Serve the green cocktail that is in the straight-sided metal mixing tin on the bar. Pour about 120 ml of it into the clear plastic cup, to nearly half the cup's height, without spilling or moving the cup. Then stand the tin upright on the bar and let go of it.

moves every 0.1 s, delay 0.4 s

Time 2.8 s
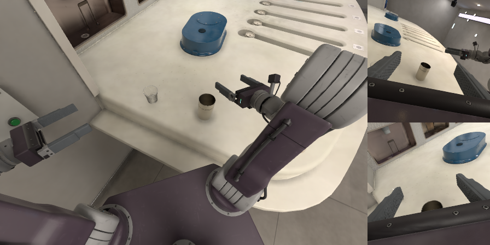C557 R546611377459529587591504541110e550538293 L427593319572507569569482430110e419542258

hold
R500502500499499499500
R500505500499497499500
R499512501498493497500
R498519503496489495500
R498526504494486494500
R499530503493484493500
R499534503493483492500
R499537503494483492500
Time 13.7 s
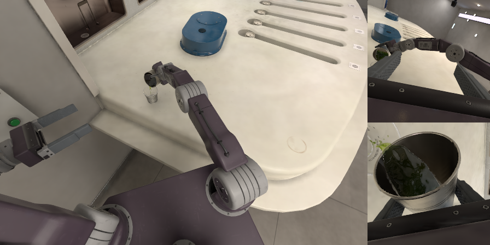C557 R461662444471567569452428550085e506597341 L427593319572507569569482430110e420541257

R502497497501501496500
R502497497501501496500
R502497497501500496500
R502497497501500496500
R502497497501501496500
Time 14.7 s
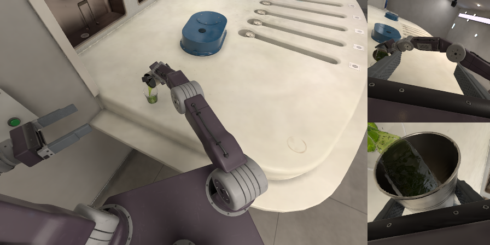C557 R462661443482567572442434548085e503596339 L427593319572507569569482430110e420541257

R502497497501501497500
R502497497501501497500
R502498498501500498500
R501498498500500499500
hold
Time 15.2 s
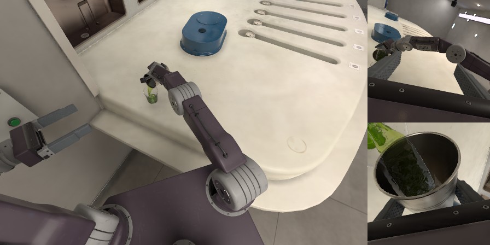C557 R462660442488566574438437547085e501597339 L427593319572507569569482430110e420542257

R502498498
hold
hold
R503500498498502503500
R504502499496503506500
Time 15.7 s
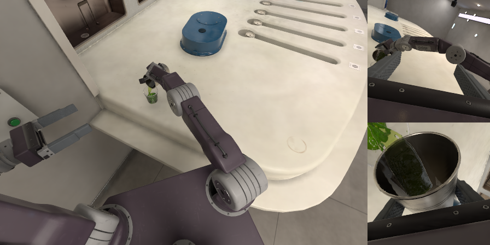C557 R462660442490567574437439547085e500597338 L427593319572507569569482430110e420542257

R505504499494505510500
R507506498492506514500
R507507497491507515500
R506506497491507515500
R505505496492507513500
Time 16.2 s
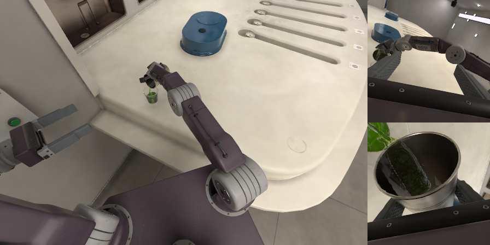C557 R463661442489569572442437552085e502598340 L427593319572507569569482430110e420542257

R504503497494506511500
R503501497497503506500
R502499498499501502500
hold
hold
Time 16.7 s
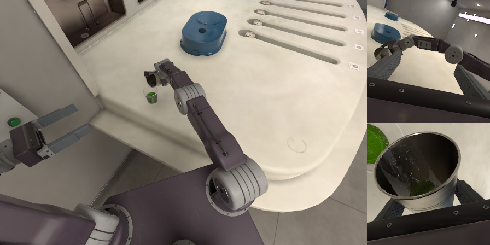C557 R466664441479575562467435568085e507600342 L427593319572507569569482430110e419542257

hold
hold
R502499498
hold
R501499498
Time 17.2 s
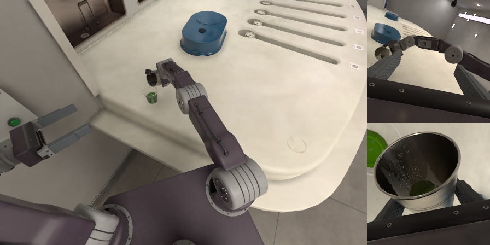C557 R466665441477576561470435570085e507600342 L427593319572507569569482430110e420542257

hold
hold
hold
R503498496499501502500
R505498493498502505500
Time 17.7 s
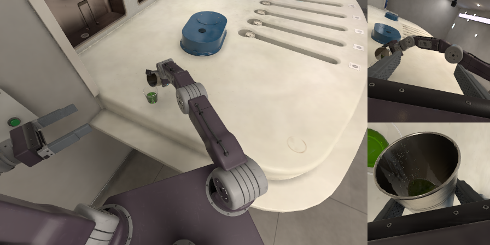C557 R466665441477576561470435570085e507600342 L427593319572507569569482430110e420542257

R507498489495504509500
R509498484493506511500
R511499482492507513500
R512500481491507514500
R511501481490507515500
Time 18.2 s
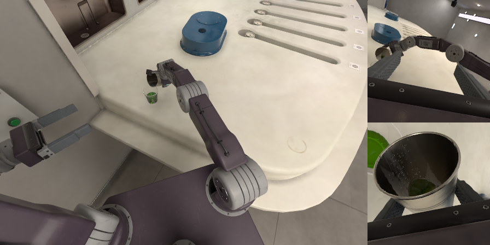C557 R467665440475576560475435572085e509594342 L427593319572507569569482430110e420542257

R511501481490507515500
R511502481491507514500
R510503482491507514500
R510503482491507514500
R510503482491507515500
